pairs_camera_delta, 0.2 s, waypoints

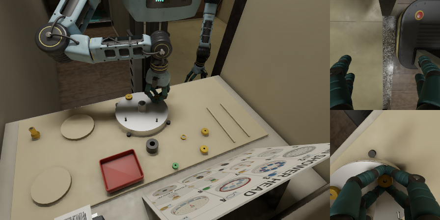R -32 -51 735, -8 68 73, 96 25 -12, 0, tips 19 -6 131, 19 6 131, -19 6 131, -19 -5 130. L 210 -199 1282, -8 68 73, -91 25 -33, 112, tips 19 66 131, 19 -66 131, -19 -66 131, -19 66 131. Base. Camera 1358, 8 -68 -73

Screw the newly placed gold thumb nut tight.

R: position x=+0 y=+0 z=+0 rotation rx=-5.2 ry=+42.2 rz=+44.6 thumb thumb_x=+0 thumb_y=+8 thumb_z=-4 index index_x=+0 index_y=-12 index_z=-6 middle middle_x=+0 middle_y=-13 middle_z=-7 ring ring_x=+0 ring_y=+12 ring_z=-6 | L: position x=+0 y=+0 z=+1 | base forward=+0 left=+0 turn_left=+0.0
